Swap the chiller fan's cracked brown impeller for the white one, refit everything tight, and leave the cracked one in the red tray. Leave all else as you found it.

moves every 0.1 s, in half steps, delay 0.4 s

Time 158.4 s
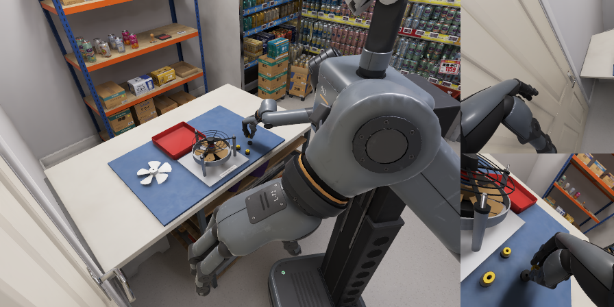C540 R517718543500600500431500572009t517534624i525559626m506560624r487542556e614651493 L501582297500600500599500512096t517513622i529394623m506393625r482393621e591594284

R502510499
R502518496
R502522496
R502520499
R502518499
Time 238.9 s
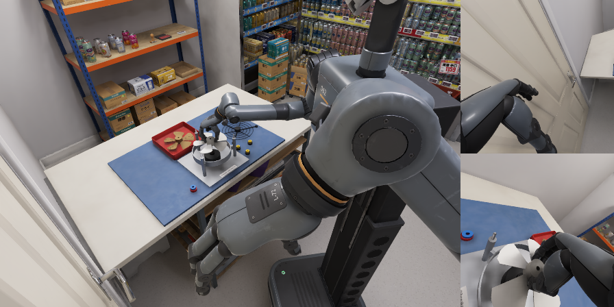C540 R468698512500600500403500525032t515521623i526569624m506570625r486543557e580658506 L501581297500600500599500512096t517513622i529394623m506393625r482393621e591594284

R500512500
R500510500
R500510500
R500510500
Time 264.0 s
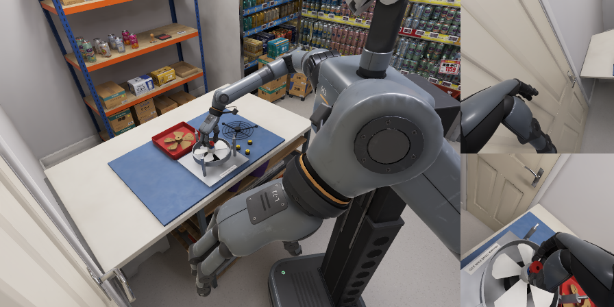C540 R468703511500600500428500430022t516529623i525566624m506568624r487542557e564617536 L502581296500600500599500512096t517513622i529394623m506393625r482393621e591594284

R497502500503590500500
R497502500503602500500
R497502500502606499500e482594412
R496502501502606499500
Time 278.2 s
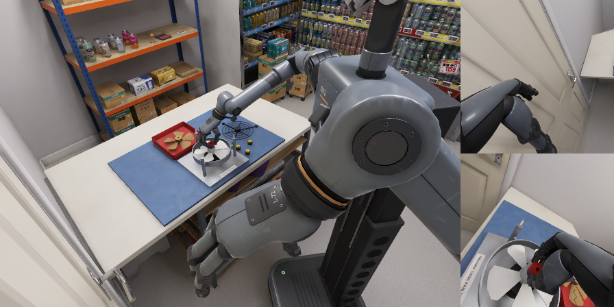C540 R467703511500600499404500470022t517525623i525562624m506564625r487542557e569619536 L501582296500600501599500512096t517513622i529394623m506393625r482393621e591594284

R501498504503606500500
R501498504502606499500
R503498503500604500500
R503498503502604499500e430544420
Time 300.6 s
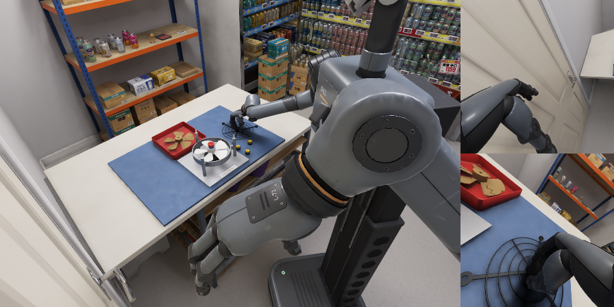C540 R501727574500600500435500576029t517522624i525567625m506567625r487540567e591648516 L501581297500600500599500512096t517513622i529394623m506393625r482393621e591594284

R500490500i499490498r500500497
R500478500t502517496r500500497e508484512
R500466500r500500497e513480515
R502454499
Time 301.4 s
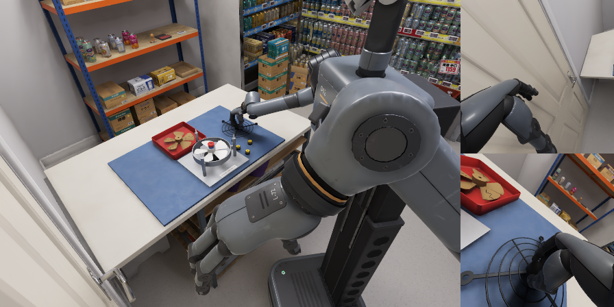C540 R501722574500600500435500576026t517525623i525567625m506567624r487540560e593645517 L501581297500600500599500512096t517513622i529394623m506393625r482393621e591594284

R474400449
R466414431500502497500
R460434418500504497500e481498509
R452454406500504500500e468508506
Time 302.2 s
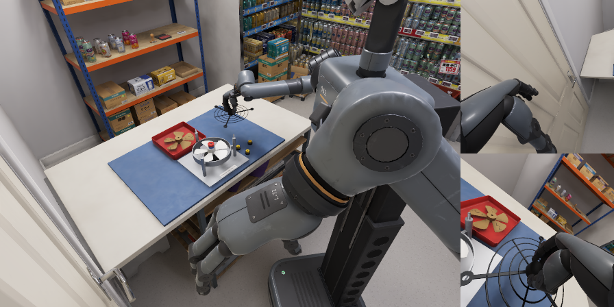C540 R492687557500600500437500578026t517525623i525567625m506567624r487542557e597637523 L501581297500600500599500512096t517513622i529394623m506393625r482393621e591594284

R453498403e436526487
R456498411499502498500e436526484
R462498427e443522483
R470500441e454516484
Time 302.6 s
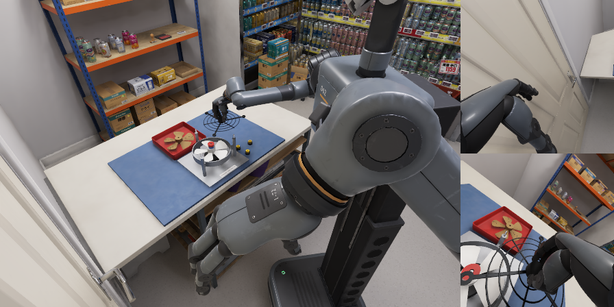C540 R479684534500600500439500579026t517525623i525567625m506567624r487542557e587642522 L501581297500600500599500512096t517513622i529394623m506393625r482393621e591594284

R481508460
R490512479
R496508493
hold
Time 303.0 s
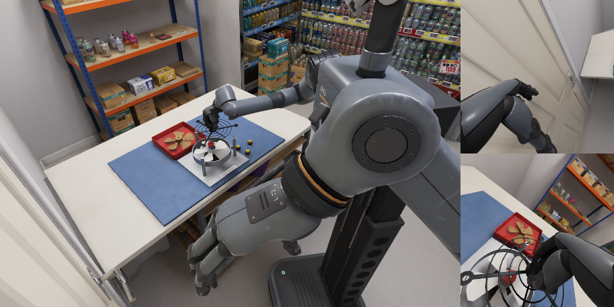C540 R470684516500600500440500580026t517525623i525567625m506567624r487542557e573647520 L501582297500600500599500512096t517513622i529394623m506393625r482393621e591594284

hold
R502500499
hold
R500500500501502502500
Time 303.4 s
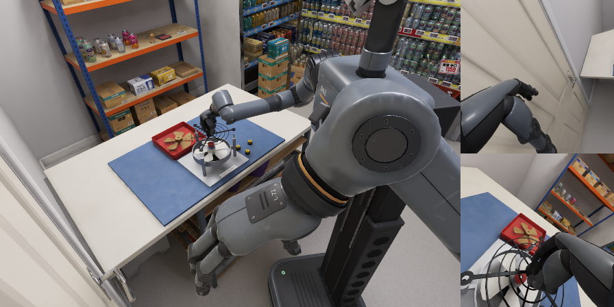C540 R467686512500600500440501580026t517525623i525567625m506567624r487542557e569649518 L501581297500600500599500512096t517513622i529394623m506393625r482393621e591594284

hold
R500500500500500500500
R500500500
R499508498
R500516497
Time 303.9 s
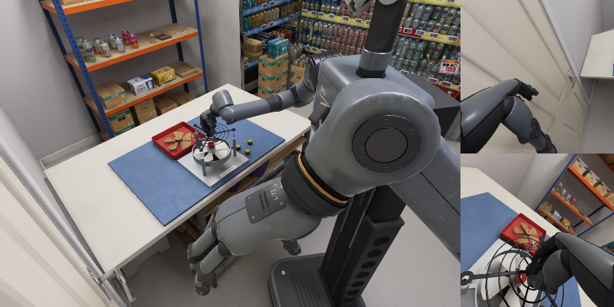C540 R467686512500600500440500580026t517525623i525567625m506567624r487542557e569649518 L501581297500600500599500512096t517513622i529394623m506393625r482393621e591594284

R500516497
R500512500
R500506500
hold
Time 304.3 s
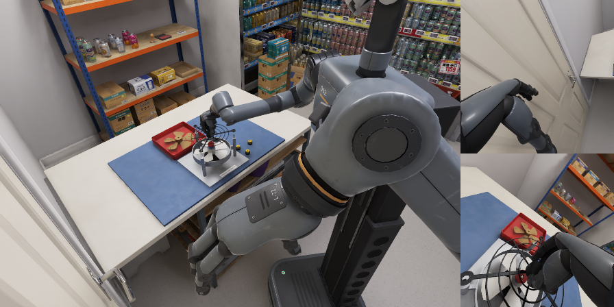C540 R467688512500600500440500580026t517525623i525567625m506567624r487542557e569649517 L501581297500600500599500512096t517513622i529394623m506393625r482393621e591594284

hold
hold
R500504500
R500508500
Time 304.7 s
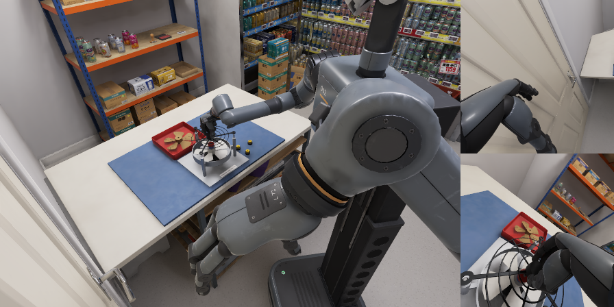C540 R467690512500600500440500580026t517525623i525567625m506567624r487542557e569650517 L501581297500600500599500512096t517513622i529394623m506393625r482393621e591594284

R500508500
R500508500
R502510499
R502510499
R500508500
R500508500
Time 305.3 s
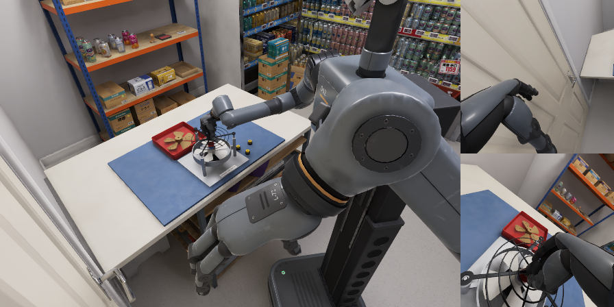C540 R467691512500600500440500580026t517525623i525567625m506567624r487542557e569650516 L501581297500600500599500512096t517513622i529394623m506393625r482393621e591594284

R500508500
R501510502
R500510500
R500510500
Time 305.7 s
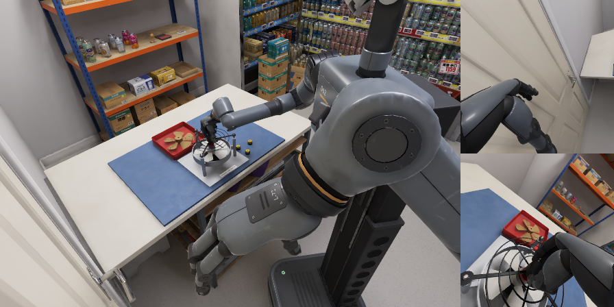C540 R467694512500600500440500580026t517525623i525567625m506567624r487542557e570651516 L501581297500600500599500512096t517513622i529394623m506393625r482393621e591594284

R500508500
R500508500
hold
R500500500
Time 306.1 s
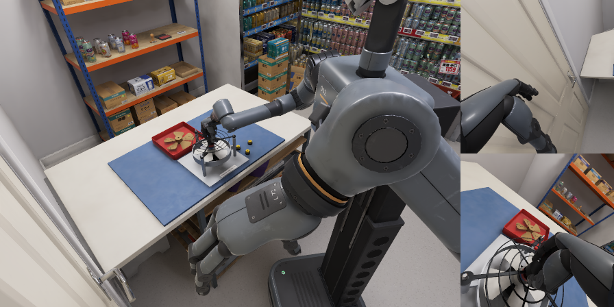C540 R467696512500600500440500580026t517525623i525567625m506567624r487542557e570651515 L501581297500600500599500512096t517513622i529394623m506393625r482393621e591594284

hold
hold
hold
hold
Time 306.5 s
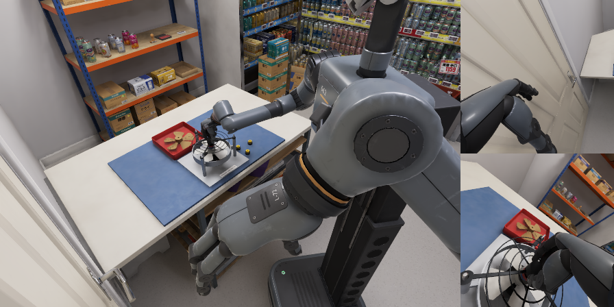C540 R467697512500600500440500580025t517525623i525567625m506567624r487542557e570651515 L502581296499600500599500512096t517513622i529394623m506393625r482393621e591594284

hold
Rt501514497i500493498m500494499r500501500
Rt500505499i500498499m500498499
R500500500500502500500t500499500i500501500m500501500r500499500
Rt500499500i500501500r500499500
Rt500498500i500502500m500502500
Rt500498500i500502500m500502500
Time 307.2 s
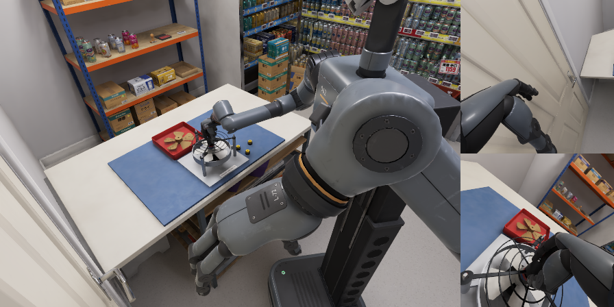C540 R467697512500600500440500580026t517524623i525567625m506567625r486543557e570651515 L501581297500600500599500512096t517513622i529394623m506393625r482393621e591594284

Rt500496500i501506500m500505500r500500502
Rt500497500i500504500r500499505
Rt500499500r500498506
Rr500499506
Rr500500505
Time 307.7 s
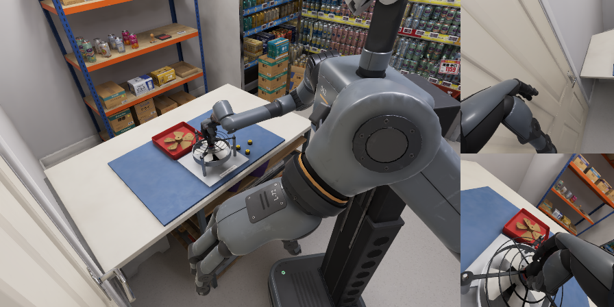C540 R467697512500600500441500581032t517521624i526570625m506570625r487542557e570651515 L501581297500600500599500512096t517513622i529394623m506393625r482393621e591594284

hold
hold
R501490502
R503478500
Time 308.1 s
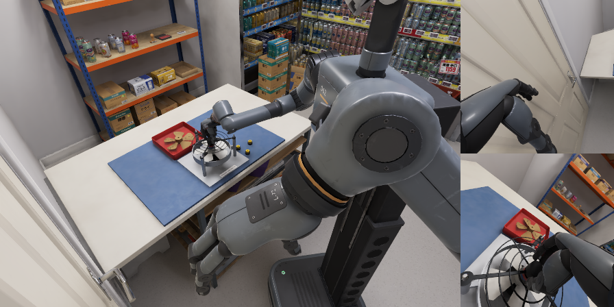C540 R467697512500600500441500581037t517520624i526573625m506573625r487540564e570651515 L501581297500600500599500512096t517513622i529394623m506393625r482393621e591594284

R506466500500498500500
R514462504500496500500t500503500i500497500m500497500
R540470513500494500500t500505500i499495500m500495500
R571484520500490500500t500505500i500495500m500495500
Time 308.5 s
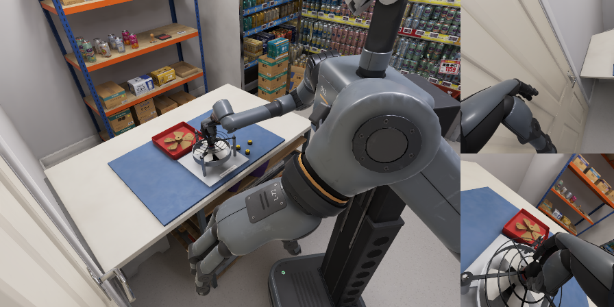C540 R467696512500600500441500581037t517520624i526573625m506573625r487540566e570651515 L501581297500600500599500512096t517513622i529394623m506393625r482393621e591594284

R596494528499488498500t500504500i500495500m500495500
R610500531499488498500t500504500e624452514
R611510533498486501500t500504499m500498499e630442503
R607522531498484501500t500501500m500499500e628440489
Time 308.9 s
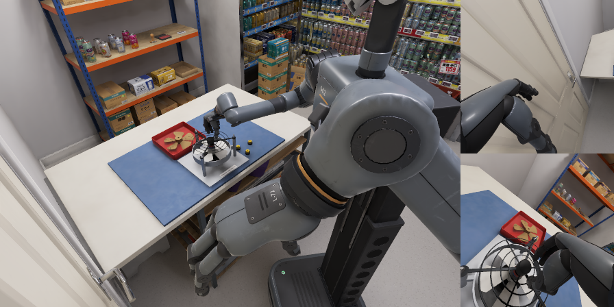C540 R473689513500600500438500578030t517523624i526570625m506570625r487540566e574649517 L501582296500600500599500512096t517513622i529394623m506393625r482393621e591594284

R596548528500484500500t500503499i500497499m500498499e608448477
R581570525500486500500t501508498i500495499m500495499r500500498
R554586516499488498500t500501500i500499500m500499500r500500501
R529588509500490500500t500498501i500502501m500502501r500500501
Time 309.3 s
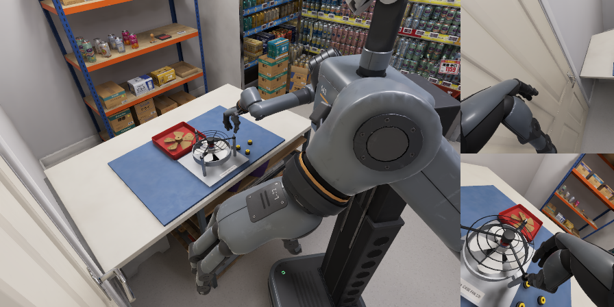C540 R497689520499600500430500572021t517528623i525566625m506566624r487540566e600640519 L502581297500600500599500512096t517513622i529394623m506393625r482393621e591594284

R512578505500494500500
R503562503500496500500i500502500
R500542500500496500500e492512497
R499524498
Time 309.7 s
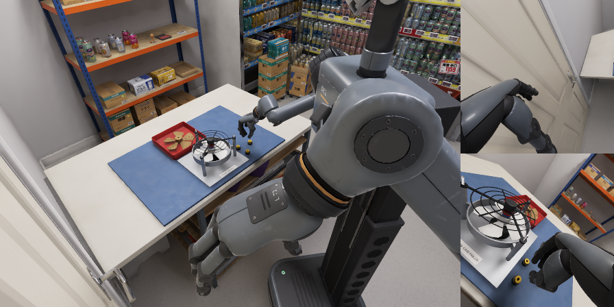C540 R512705524500600500423500564015t517531622i525563624m506563624r487540566e618632513 L502581296500600500599500512096t517513622i529394623m506393625r482393621e591594284

R500510500
hold
hold
R500500500
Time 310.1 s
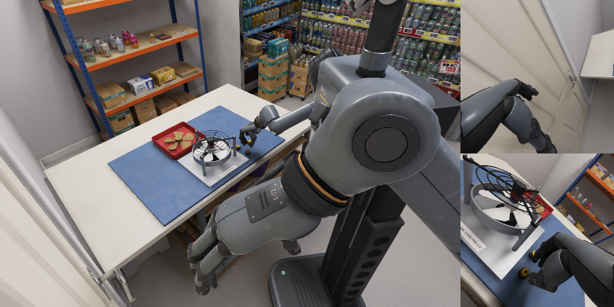C540 R513717524500600500420500561020t517529623i525565625m506566625r487541567e617636510 L501581297500600500599500512096t517513622i529394623m506393625r482393621e591594284

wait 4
R499510498
R496522495
R495532494
R496536495t500502500i500498500m500497500
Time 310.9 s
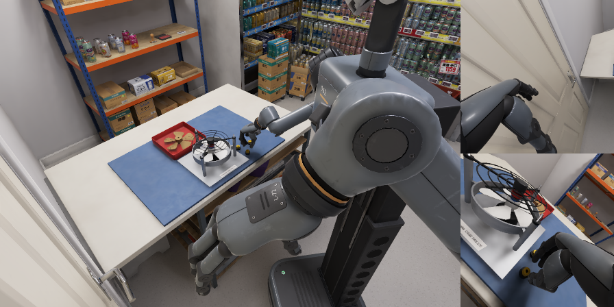C540 R513717524500600500421500561020t517529623i525566625m506566625r487541567e616637510 L501581297500600500599500512096t517513622i529394623m506393625r482393621e591594284

R499530498t500505500i500495500m500495500
R499518498m500495500
Rt500504500i500495500m500495500
R500502500t500499500i500495500m500499500
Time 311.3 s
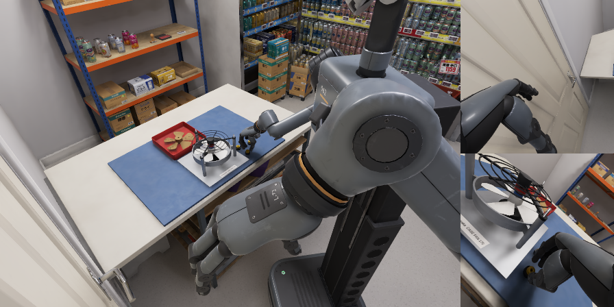C540 R512723523500600500421501561020t517529623i525566625m506566625r487541567e615640509 L501581297500600500599500512096t517513622i529394623m506393625r482393621e591594284

Rt500502499i500499499m500499499
Rt501507498i500499499m500497498r500500498
Rt501509498i500499499r500500497
Rt501505499i500499500m500498499
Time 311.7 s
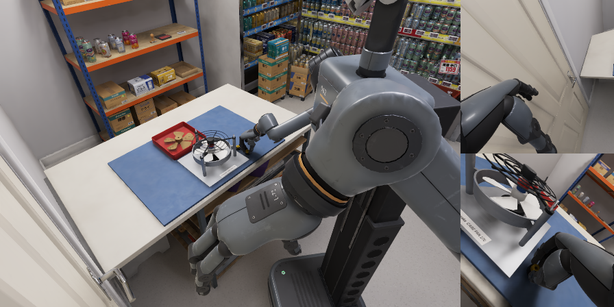C540 R512726523500600500421500561012t517532624i525561625m506561625r487541567e614642507 L501581297500600500599500512096t517513622i529394623m506393625r482393621e591594284

Rt500504499r500500497
R501500502m500497499r500500497
R500490500i500498499r500500497
R500480500
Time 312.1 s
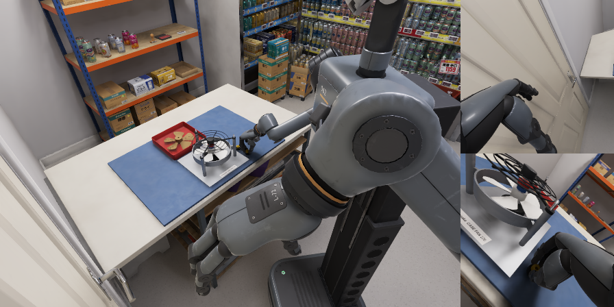C540 R512726523500600500421500561011t517533623i525560624m506561624r487541565e614642507 L501581297500600500599500512096t517513622i529394623m506393625r482393621e591594284

R500468500500496500500r500501498
R502456499500494500500e508468525
R500436500500490500500e512454535
R501420502500488500500e513440539
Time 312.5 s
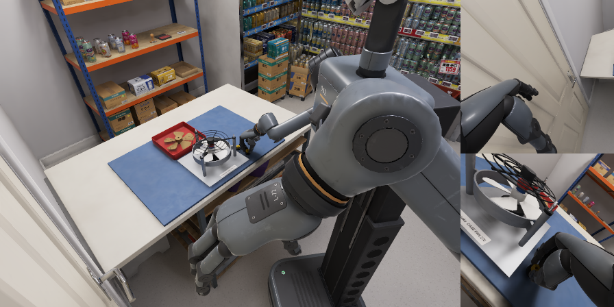C540 R512725523500600500421500561011t517533623i525560624m506561624r487541561e614642507 L501581297500600500599500512096t517513622i529394623m506393625r482393621e591594284

R502402499500484500500
R495394494500482500500
R475402477499480498500
R450416458499476498500t501505499r500500499e457454551
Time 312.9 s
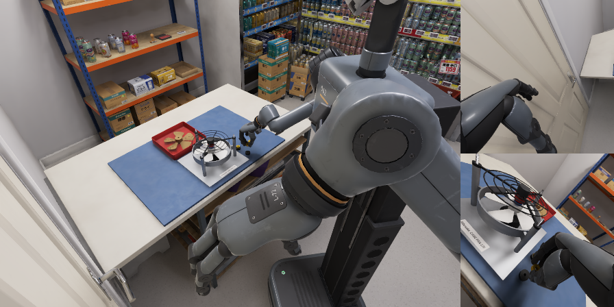C540 R512713523500600500417500556011t517533623i525560624m506561624r487542560e616635512 L501581297500600500599500512096t517513622i529394623m506393625r482393621e591594284

R427448444500474500500t501504499e429482552
R412480436500476500500e405510546
R407496433500478500500
R408498432500480500500t500505499
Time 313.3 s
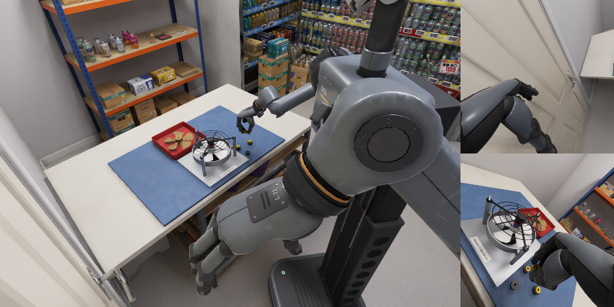C540 R508691520500600500410500544011t517533623i525560624m506561624r487542560e617620521 L502581297499600500599500512096t517513622i529394623m506393625r482393621e591594284

R411498432500480500500i500498500
R410498430500480500500t500506498i500497499m500497499r500501499
R414498435501482502500r500501498
R420496442500484503500t501507498m500496499
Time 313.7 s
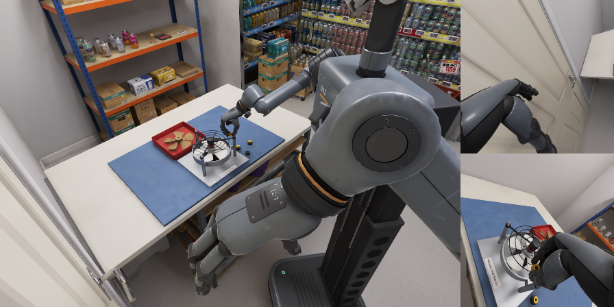C540 R489687506500600500404500527011t517533623i525560624m506561624r487542559e598620531 L501581297500600500599500512096t517513622i529394623m506393625r482393621e591594284

R432498450498484501500e424520486
R446500460498486501500e438512487
R466506474498490501500e463514488
R483512483e482514489
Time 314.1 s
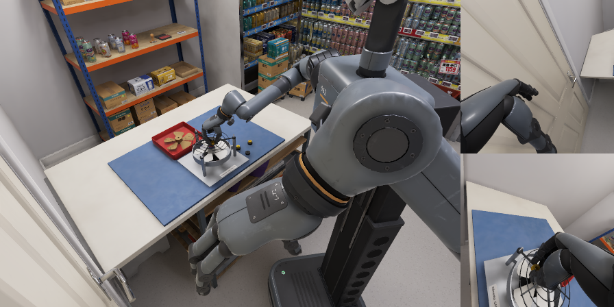C540 R469687492500600500401500514010t517534623i525560624m506561624r486542557e574627533 L501581297500600500599500512096t517513622i529394623m506393625r482393621e591594284

R493510492t501505499i500497500
Rt500504499i500498500r500500501
hold
Rm500497499r500500502
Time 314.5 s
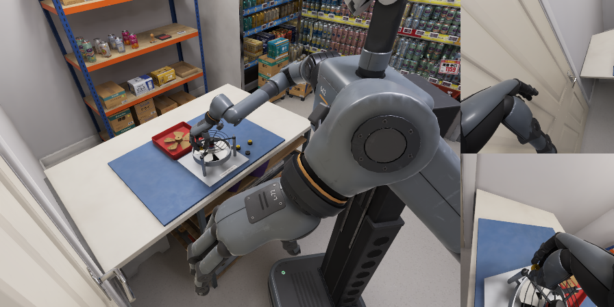C540 R459688485501600500400501505010t517534623i525560624m506560625r486542557e561631531 L501582297500600500599500512096t517513622i529394623m506393625r482393621e591594284

hold
hold
R500502500
R503506500
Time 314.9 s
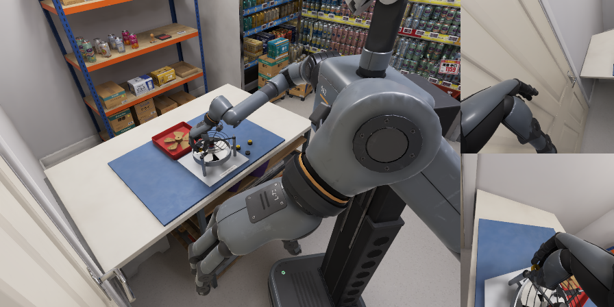C540 R458688484500600499400500505010t517533623i525560625m506560625r486542558e560632530 L501581297500600500599500512096t517513622i529394623m506393625r482393621e591594284

R503508500
R503510500
R500510500
R500512500
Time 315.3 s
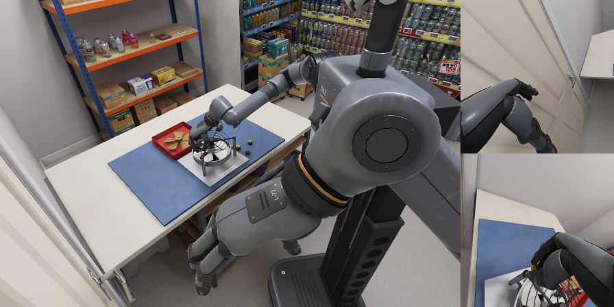C540 R458689484500600499400500505010t517533623i525560625m506560625r487543559e560632530 L501581297500600500599500512096t517513622i529394623m506393625r482393621e591594284

R500510500
R500510500
R500510500
R500510500
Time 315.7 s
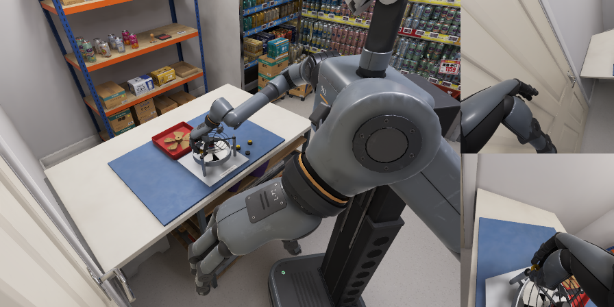C540 R458691484500600499400500505010t517533623i525560625m506560625r487543559e561633529 L501581297500600500599500512096t517513622i529394623m506393625r482393621e591594284

R500510500
R500510500
R500510500
R500510500
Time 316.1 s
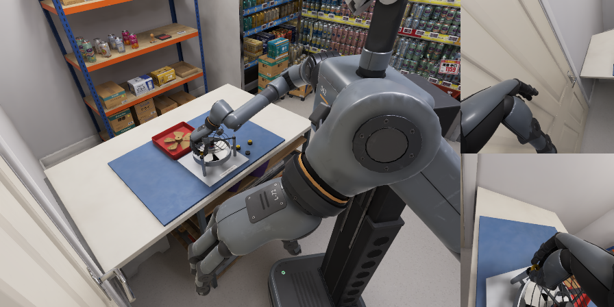C540 R459693484500600499400500505010t517533623i525560625m506560625r487543559e561634529 L501581297500600500599500512096t517513622i529394623m506393625r482393621e591594284

R500510500
R502510499
R500510500
R501510502
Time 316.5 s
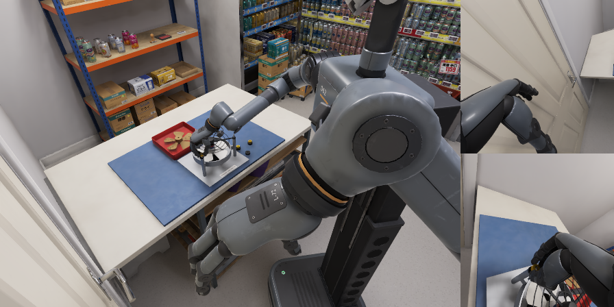C540 R458696484500600499400500505010t517533623i525560625m506560625r487543559e561635528 L501581297500600500599500512096t517513622i529394623m506393625r482393621e591594284

R500506500
R500506500
Rt502505499i500498499m500496498
Rt502506498i500497499r500500499
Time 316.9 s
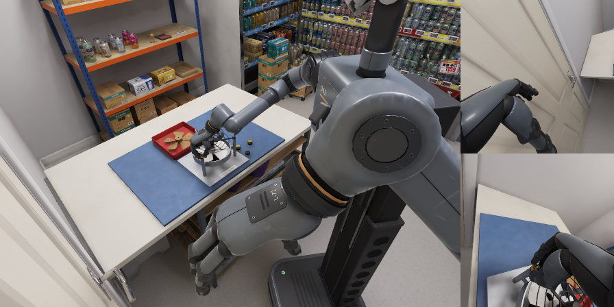C540 R458698484500600499400500505010t517533623i525560625m506560625r487543559e561636527 L501581297500600500599500512096t517513622i529394623m506393625r482393621e591594284

R500500500t502507498
Rt501507498r500500498
hold
hold
